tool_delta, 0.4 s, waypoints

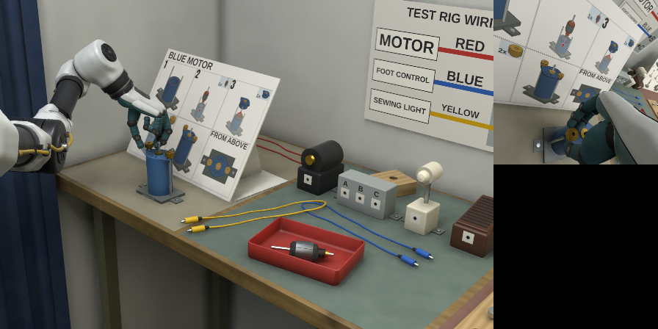R -214 498 1356, 0 100 0, 97 0 23, 20, tips 14 27 125, 24 62 126, 6 64 125, -10 43 56, -22 42 51. Base. Camera 1477, 1 38 93, 100 -2 0

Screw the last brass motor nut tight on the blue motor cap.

R499499499500500414502t501500500i500504500m500502500r500498506l500499503 B500500500
